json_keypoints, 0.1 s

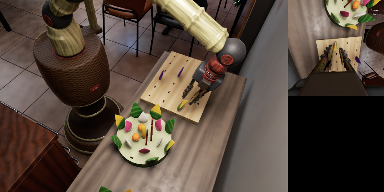R 674 204 965, -27 -11 -96, -89 -34 29, 23. Base. Camera 935 -266 1640, -46 39 -80, 66 75 -1
{"arm": {"points": [706.7, 217.2, 1079.8, 693.1, 211.6, 958.7, 654.8, 197.1, 971.3]}, "base": [0.0, 0.0, 0.000]}

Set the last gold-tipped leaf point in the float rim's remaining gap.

{"arm": {"points": [701.1, 222.5, 1070.0, 686.9, 217.4, 949.0, 648.7, 202.9, 961.7]}, "base": [0.1, 0.1, 0.000]}
